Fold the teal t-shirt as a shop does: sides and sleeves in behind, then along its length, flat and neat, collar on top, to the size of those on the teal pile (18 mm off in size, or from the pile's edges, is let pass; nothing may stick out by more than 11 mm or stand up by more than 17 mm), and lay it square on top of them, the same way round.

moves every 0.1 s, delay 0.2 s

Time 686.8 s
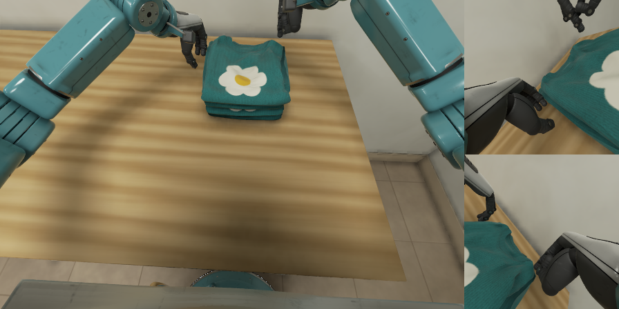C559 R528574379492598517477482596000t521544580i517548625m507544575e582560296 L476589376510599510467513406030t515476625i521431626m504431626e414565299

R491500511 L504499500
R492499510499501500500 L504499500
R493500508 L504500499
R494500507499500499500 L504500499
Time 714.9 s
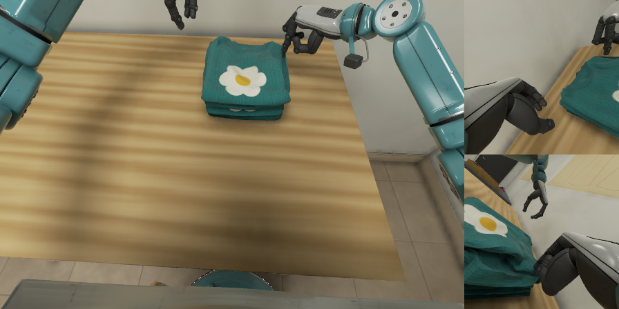C559 R532581374464588532430452554000t521544580i518548625m507544575e593572285 L472568383508600503458506410030t515476625i521431626m504431626e419550305

R497507500
R499508500
R499507500
R500506500
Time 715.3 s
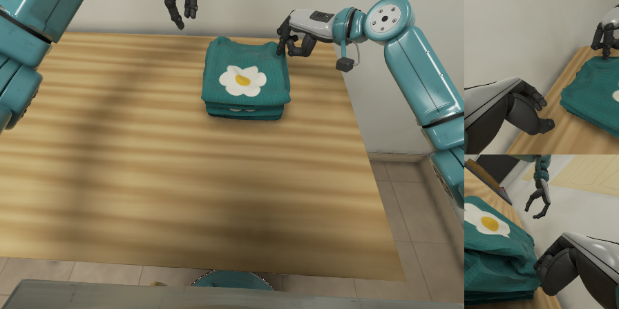C559 R530584374464588531430452554000t521544580i518548625m507544575e591573285 L472568383508600503458506410030t515476625i521431626m504431626e419550305

R500504500
hold
hold
R500501500
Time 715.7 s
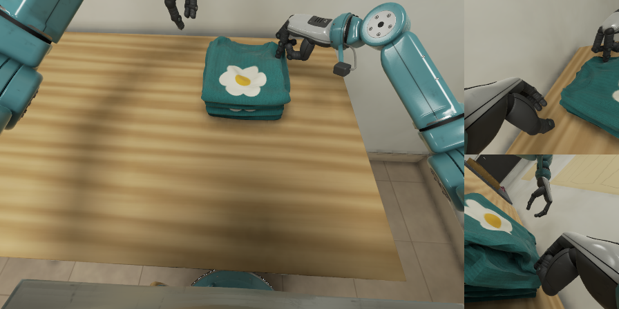C559 R529586374464588531430452554000t521544580i518548625m507544575e591574285 L472568383508600503458506410030t515476625i521431626m504431626e419550305

R500502500
R500504500
hold
R500502500
Ri499500500
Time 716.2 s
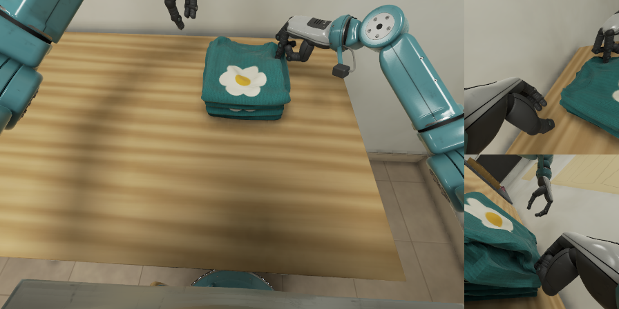C559 R529587374464588531430452554000t521544580i518548625m507544575e590575285 L472568383508600503458506410030t515476625i521431626m504431626e419550305

hold
R501501501
R501501502
R500501503
R500501503
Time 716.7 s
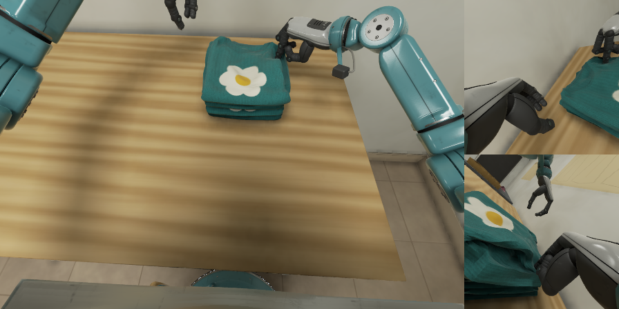C559 R529587374464588531430452554000t521544580i517548625m507544575e590575285 L472568383508600503458506410030t515476625i521431626m504431626e419550305

R500501503
R500501503
R500501504
R500501504
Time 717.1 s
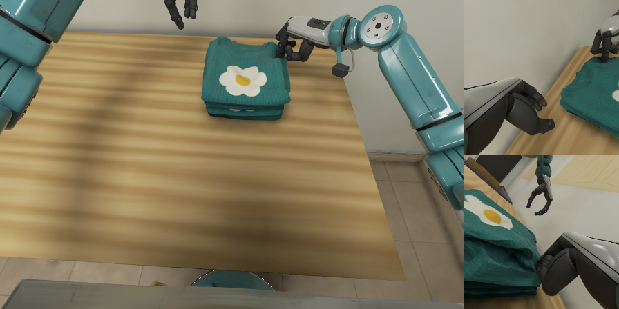C559 R530587376464588531430452554000t521544580i517548624m507544575e590575285 L472568383508600503458506410030t515476625i521431626m504431626e419550305

R500501503
R500501503
R500501504
R500502504
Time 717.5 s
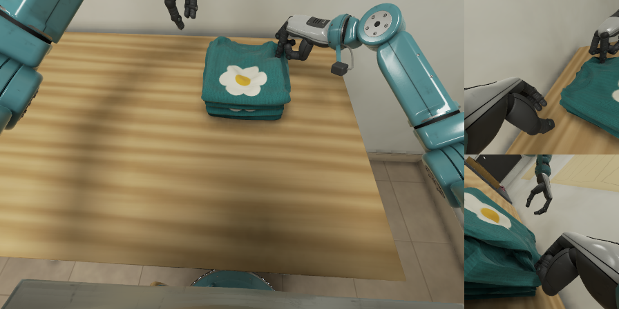C559 R530588377464588531430452554000t521544580i517547624m507544575e589574286 L472568383508600503458506410030t515476625i521431626m504431626e419550305

R500501503i499502500
R500501503
R500501504
R500501503i499503501
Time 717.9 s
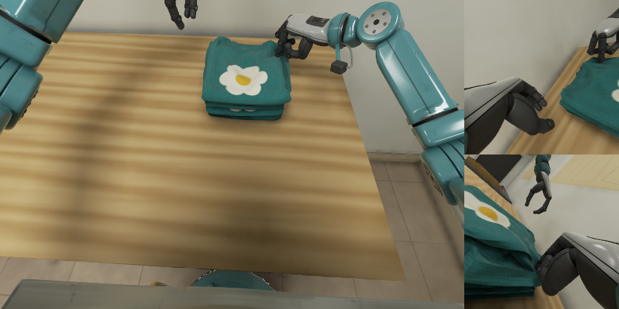C559 R530588378464588531430452554000t521544580i517546624m507544575e588574287 L472568383508600503458506410030t515476625i521431626m504431626e419550305

hold
hold
Ri499504501
R500502501
hold
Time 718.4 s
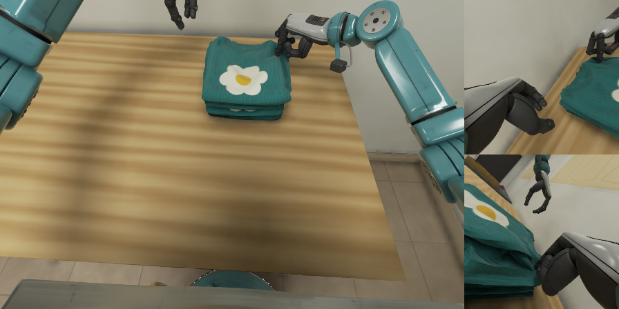C559 R530588379464588531430452554000t521544580i517547624m507544575e587573287 L472568383508600503458506410030t515476625i521431626m504431626e419550305

R500501501i499505501
hold
R500498501
R500494500
R500491500500501500500i499506502
R501489500
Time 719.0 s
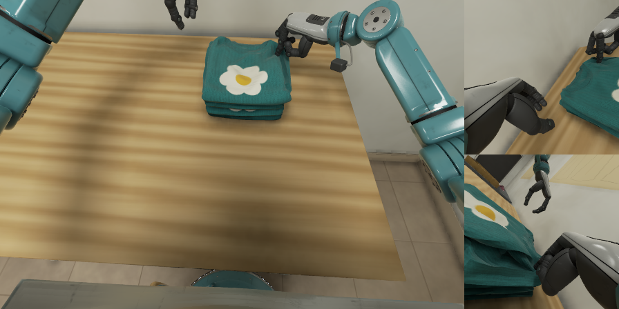C559 R530587379464588531430452554000t521544580i517547624m507544575e587573288 L472568383508600503458506410030t515476625i521431626m504431626e419550305

R501490499i500501500
R503491499i500498499
R508493498
R513494496i500498499
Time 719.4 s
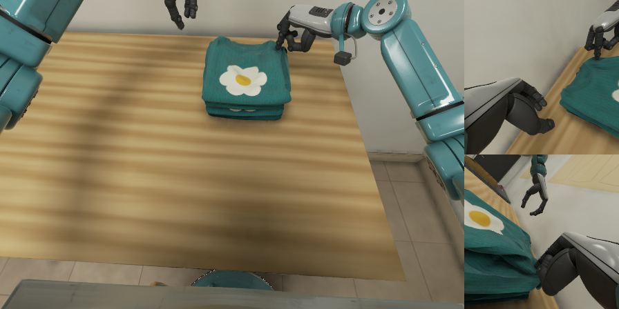C559 R530583379464588532431453554000t521544580i517550625m507544575e588572288 L472568383508600503458506410030t515476625i521431626m504431626e419550305

R515497495i500499500
R514499495500499501500
R513502495501498501500
R511504494502498501500
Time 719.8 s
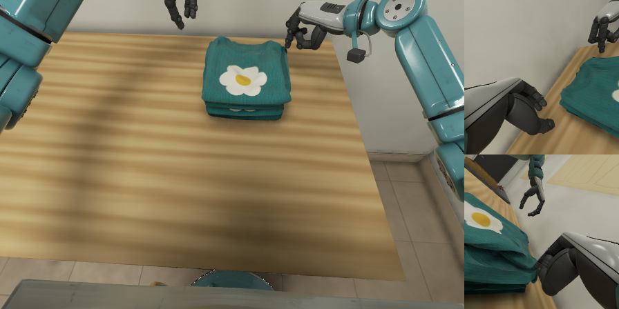C559 R535581377464588532431452554000t521544580i517548625m507544575e591571287 L472568383508600503458506410030t515476625i521431626m504431626e419550305

R509506494502498502500
R508507495502498502500
R506508496501498501500
R504506497
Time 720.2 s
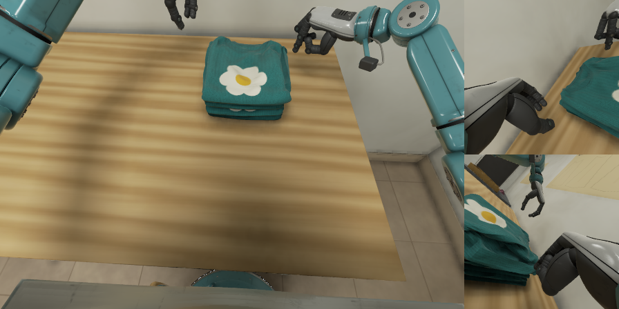C559 R540583375461586533430449551000t521544580i517548625m507544575e594573284 L472568383508600503458506410030t515476625i521431626m504431626e419550305

hold
hold
hold
R503501499500499500500 L504500499500502501500t500499500
R506501497499498500500 L509499498501504502500
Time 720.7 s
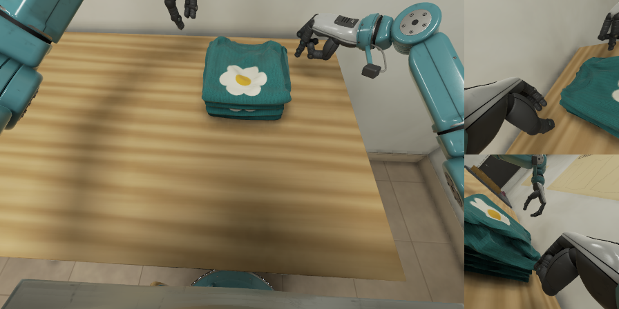C559 R541585374460586533430449549000t521544580i517548624m507544575e595575282 L472568383508600503458506410030t515476625i521431626m504431626e419550305

R508501496 L513498497501505502500
R509501496498498499500 L514498497501506503500
R511501495498498499500 L517499496501507504500
R512501495498498499500 L519499495502508504500
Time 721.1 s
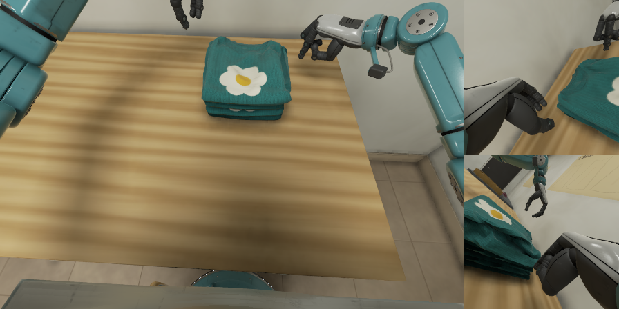C559 R543585373460586531429449549000t521544580i517548624m507544575e596575281 L475568382506600503453506412029t515475625i521431626m504431626e421549306

R514502494497497498500 L521498494502509504500
R515501494497497498500 L523499494502509504500
R515501494497497498500 L525500494502510505500
R515502494497496499500 L526500493503511505500
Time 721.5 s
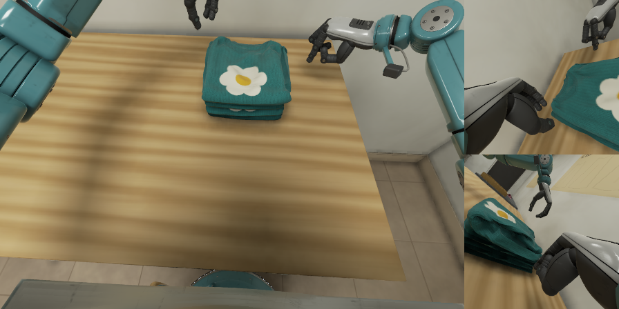C559 R550586370461588526426453548000t521544580i517548624m507544575e598573281 L484567380500600505441504419029t515475625i521431626m504431626e426548307

R515501494497496499500 L527499493503511505500e515493502
R515502494497497498500 L527500493503512505500e516492502
R514501494497497498500 L527501492503513504500
R513502494497497499500 L528502492503513503500
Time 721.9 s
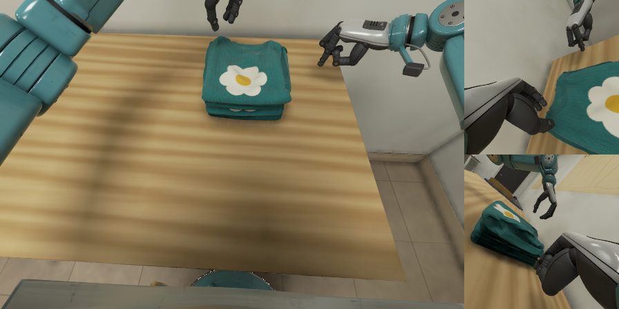C559 R556586367461590520422456546000t521544580i517548624m507544575e600571281 L495567377494599510429503430029t515475625i521431626m504431626e433546308

R512501495498498499500 L528503493504512503500
R511501496498498499500 L527504493504512504500
R508501496 L526505492503512503500
R506501497499499499500 L525505493503512503500
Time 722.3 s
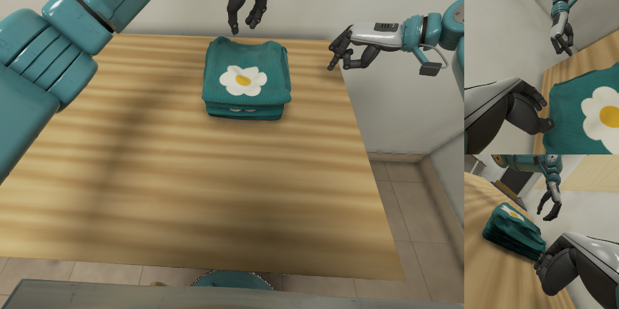C559 R562587365462591516420459544000t521544580i517548624m507544575e602569280 L507568374491598517417502445029t515475625i521431626m504431626e440545308

L524506493503511503500
L522506493503511503500
L520507494503510502500e511497499
L519507495503509502500e508494499
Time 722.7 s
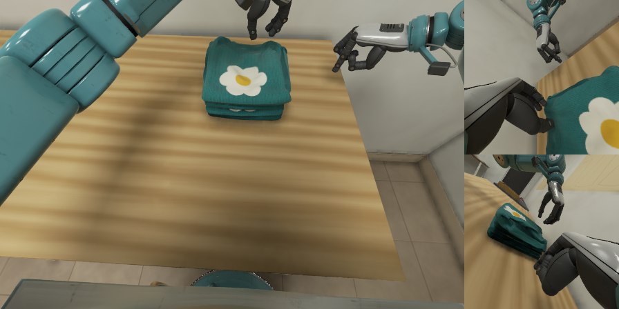C559 R564588363463592514419461544000t521544580i517548624m507544575e603568280 L517571371489597523408499460029t515475625i521431626m504431626e448544308

L517505495502508502500e508492499
L514505496502507502500e507493499
L511504497502505501500e506494500
L509504498501504501500e506496499
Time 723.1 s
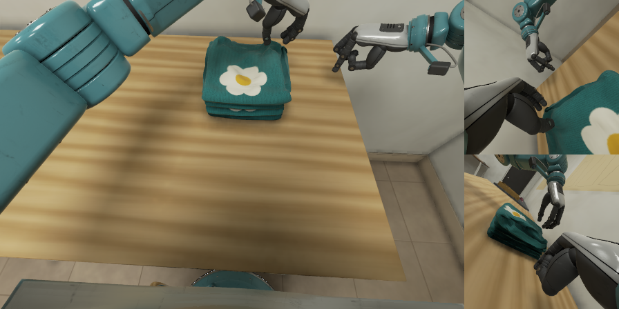C559 R564587363463592514419461544000t521544580i517548624m507544575e603568280 L525573369490595528404498472029t515475625i521431626m504431626e452542307

L506502498e504498499
L502501499500501500500e501500500
hold
hold
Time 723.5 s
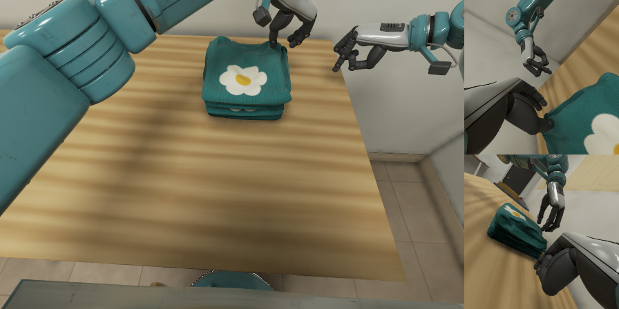C559 R564587363463592514419461544000t521544580i517548624m507544575e603568280 L528574368490595530403497477029t515475625i521431626m504431626e455540307

Ri500501500
Rt500500508i499509503m499499504
Rt498492529i499528505m499504522
Rt496468543i500544503m498527543
Rt495449535i503542499m498552544
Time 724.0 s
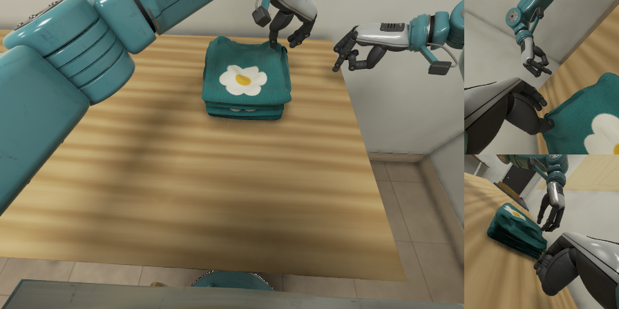C559 R564587363463592514419461544000t521544580i517548624m507544575e603568280 L528574368490595530403497477029t515475625i521431626m504431626e455540307

Rt496453517i505534495m498552529
Rt498469501m501539510
Rt499487497m500520500
Rm500509499
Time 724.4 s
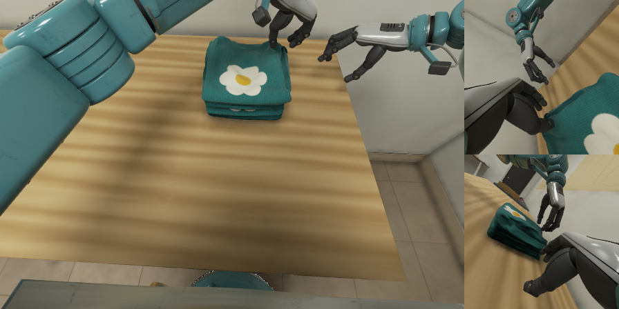C559 R564587363463592514419461544076t516501626i519597627m504586625e603568280 L528574368490595530403497477029t515475625i521431626m504431626e455540307

Rm500504499
hold
L500502500
L500504500
